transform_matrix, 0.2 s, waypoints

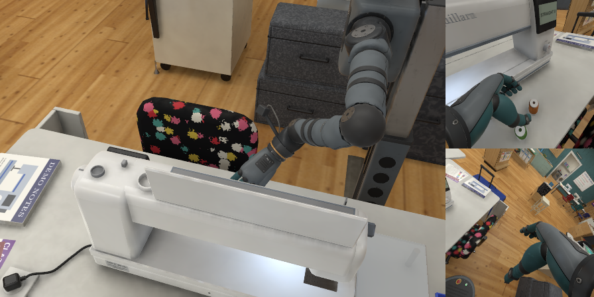R 325 26 1317, 0 -1 -100, 100 0 0, 96, tips 15 -12 123, 21 106 124, 4 106 125, -13 107 122, -28 104 102. L 336 368 866, 47 -17 -86, -34 -94 0, 60, tips 15 -9 125, 21 -84 125, 4 -85 125, -12 -84 122, -28 -86 109. Camera 175 1085 1699, 19 -69 -70, -96 -28 1
right matrix: 0.004 1.000 0.003 0.325 1.000 -0.004 -0.008 0.026 -0.008 0.003 -1.000 1.317; gripper: 0.096; thumb: 0.015 -0.012 0.123; index: 0.021 0.106 0.124; middle: 0.004 0.106 0.125; ring: -0.013 0.107 0.122; little: -0.028 0.104 0.102
left matrix: 0.812 -0.341 0.473 0.336 -0.294 -0.940 -0.172 0.368 0.504 0.000 -0.864 0.866; gripper: 0.060; thumb: 0.015 -0.009 0.125; index: 0.021 -0.084 0.125; middle: 0.004 -0.085 0.125; ring: -0.012 -0.084 0.122; little: -0.028 -0.086 0.109

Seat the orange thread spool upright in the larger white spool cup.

right matrix: 0.004 1.000 0.003 0.326 1.000 -0.004 -0.008 0.026 -0.008 0.003 -1.000 1.316
left matrix: 0.813 -0.341 0.472 0.349 -0.294 -0.940 -0.172 0.363 0.503 0.001 -0.865 0.846; gripper: 0.053; thumb: 0.015 -0.012 0.125; index: 0.021 -0.081 0.125; middle: 0.004 -0.082 0.125; ring: -0.012 -0.082 0.122; little: -0.028 -0.085 0.109
